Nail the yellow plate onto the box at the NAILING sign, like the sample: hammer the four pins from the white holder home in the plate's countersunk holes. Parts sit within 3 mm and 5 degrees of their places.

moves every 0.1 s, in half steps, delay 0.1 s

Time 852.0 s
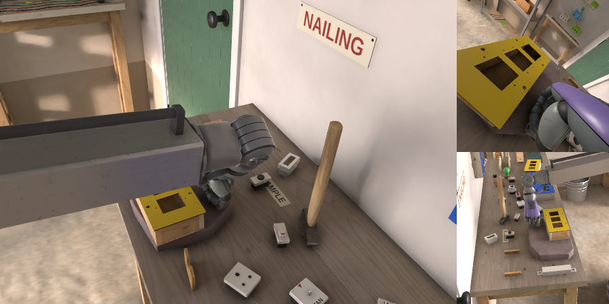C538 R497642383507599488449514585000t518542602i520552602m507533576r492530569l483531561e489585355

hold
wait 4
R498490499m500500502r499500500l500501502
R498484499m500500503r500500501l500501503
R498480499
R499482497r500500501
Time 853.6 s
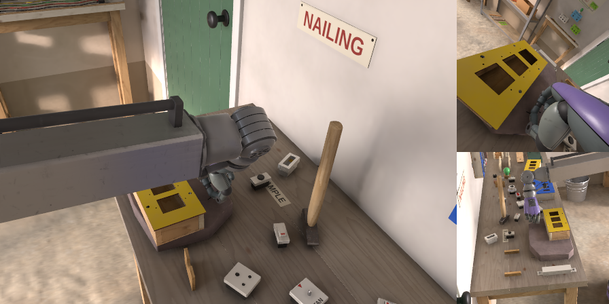C538 R497638382507599488449514585000t518542602i520552602m506534581r492530572l482531564e489582355

Rm500503506
Rm500504506
Rm500504506
Rm499504506
Rm499504506
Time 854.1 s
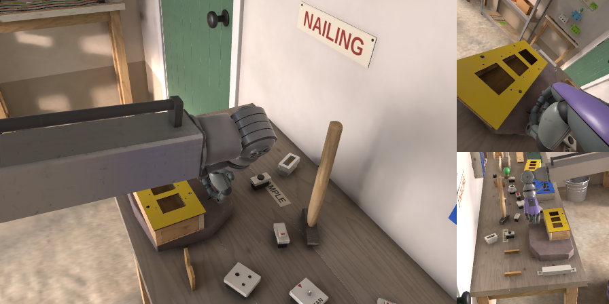C538 R497638382507599488449514585000t518542602i520552602m506540590r492530572l482531564e489582355

Rm500504506
hold
hold
R498496499500508500500
R500496500502516501500
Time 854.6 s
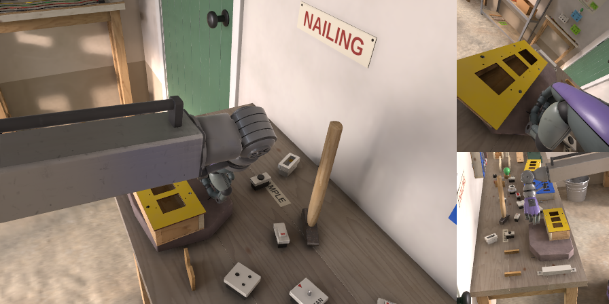C538 R497638382507599488449514585000t518542603i520552602m506543596r492530572l483531564e489582355

R501494498506526502500
R501494498509532501500
R499492497509534501500
R498492499509534501500
R499494497509536501500
